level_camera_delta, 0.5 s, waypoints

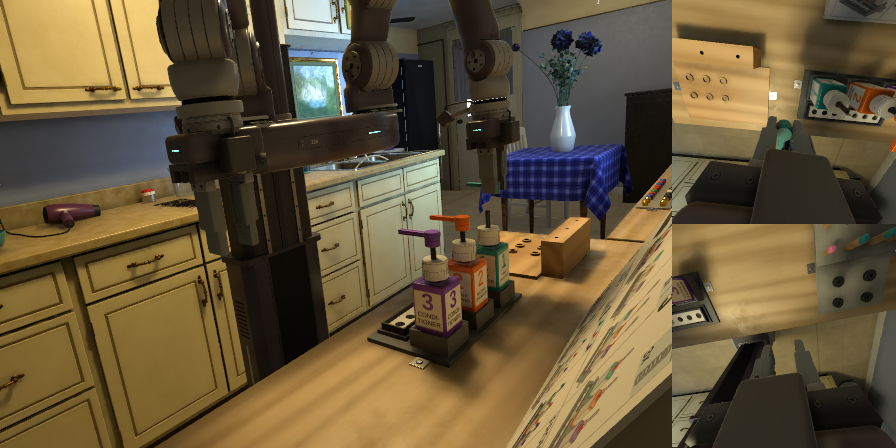R -133 118 485, 0 100 1, -68 1 -74, 30. L 281 150 811, 2 100 0, -74 1 -68, 22. Base. Camera 347, -3 23 97, 99 11 0

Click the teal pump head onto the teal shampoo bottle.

R500500500 L465481422499492501492 B500500500
